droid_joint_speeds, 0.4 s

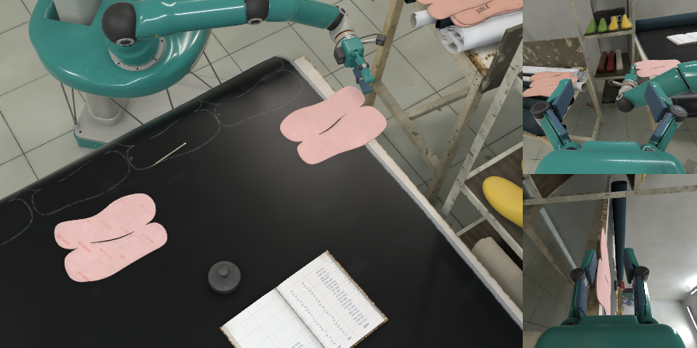R joints -21 90 47 72 -93 39, 703 -132 773, 53 -85 -4, -1 -5 100, 39. L joints 21 5 136 104 58 14, 489 184 989, 76 -65 -7, -65 -74 -17, 96. Torso joints 398. Camera 679 -1380 2357, -10 49 -86, 98 22 1

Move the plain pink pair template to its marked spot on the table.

[0.03, 0.16, -0.14, -0.09, -0.01, -0.03, 0.60, 0.00, 0.00, 0.00, 0.00, 0.00, 0.00, 0.00, 0.000]
